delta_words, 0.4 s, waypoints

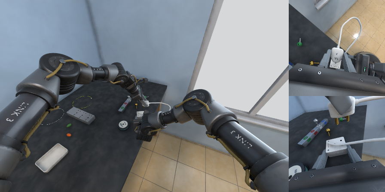R -20 612 509, -9 46 89, 99 0 10, 59. L 6 506 544, 51 86 7, 11 1 -99, 37. Base. Camera 1430, 0 64 77, 100 0 0

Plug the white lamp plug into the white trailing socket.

R left 1 down 1 near 1 tipaway 0 close 10 L left 20 down 38 near 15 tipnear 1 cw 1 close 37 B500500500
